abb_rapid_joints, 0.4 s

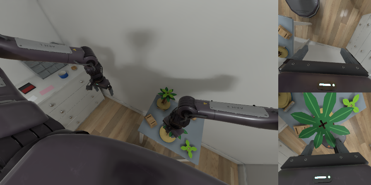R joints 85 32 -113 117 -69 -16 33, 339 -100 224, 0 0 -100, -64 -77 0, 70. L joints -42 121 18 108 -56 13 128, 427 389 317, 0 0 -100, 0 100 0, 110. Torso joints 902. Base. Camera 126 26 844, 57 19 -80, 32 -95 0
T_ROB_R: MoveAbsJ [84.5,32.2,-112.5,117.5,-69.1,-15.8,33.3], vmax, fine, tool0;
T_ROB_R: g_MoveTo 70.0;
T_ROB_L: MoveAbsJ [-41.7,121.2,17.8,108.2,-56.4,13.3,128.4], vmax, fine, tool0;
T_ROB_L: g_MoveTo 110.0;
Set_torso [901.7];
Set_base [0.0,0.0,0.0];

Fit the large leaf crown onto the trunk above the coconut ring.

T_ROB_R: MoveAbsJ [84.0,32.3,-112.9,117.1,-68.6,-16.3,32.3], vmax, fine, tool0;
T_ROB_R: g_MoveTo 60.1;
Set_base [-0.1,0.2,0.0];
